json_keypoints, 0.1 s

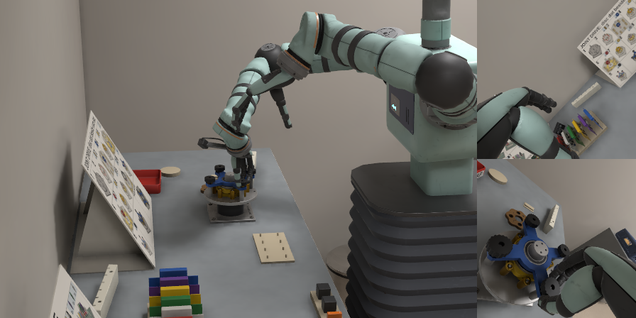R 425 -199 115, 0 0 -100, -48 -88 0, 25, tips 13 21 104, 18 58 105, 4 58 105. L 437 240 404, 0 0 -100, -100 0 0, 81, tips 13 10 103, 18 -89 104, 3 -90 105. Base. Camera 646 1688 859, -11 -94 -34, -99 11 0
{"right": {"points": [425.1, -199.1, 235.4, 435.5, -179.6, 115.3, 414.2, -218.9, 115.4], "thumb": [13.0, 20.7, 104.4], "index": [17.7, 58.3, 105.1], "middle": [3.6, 57.7, 104.9]}, "left": {"points": [436.3, 240.4, 524.4, 386.3, 240.2, 404.3, 486.9, 240.3, 404.5], "thumb": [12.7, 10.3, 103.3], "index": [17.8, -89.0, 104.3], "middle": [3.4, -89.5, 105.2]}, "base": [0.0, 0.0, 0.000]}

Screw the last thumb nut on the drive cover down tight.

{"right": {"points": [424.9, -199.1, 235.4, 433.1, -188.6, 115.3, 417.0, -210.2, 115.4], "thumb": [14.5, 40.7, 97.0], "index": [17.2, 45.8, 101.1], "middle": [3.6, 51.8, 102.9]}, "left": {"points": [436.6, 240.3, 524.2, 386.6, 240.1, 404.1, 487.2, 240.3, 404.3]}, "base": [-0.1, -0.1, 0.000]}
